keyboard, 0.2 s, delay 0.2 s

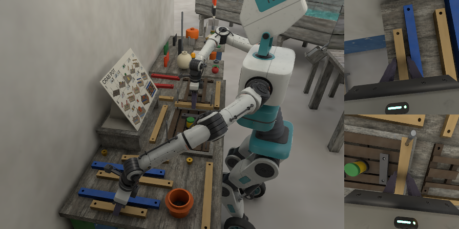R 126 825 1259, 0 100 0, 19 0 98, 31. L -221 877 595, -33 94 7, 19 0 98, 38. Base. Camera 900, 0 58 81, 100 1 0

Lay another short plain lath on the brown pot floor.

R> f5 x14
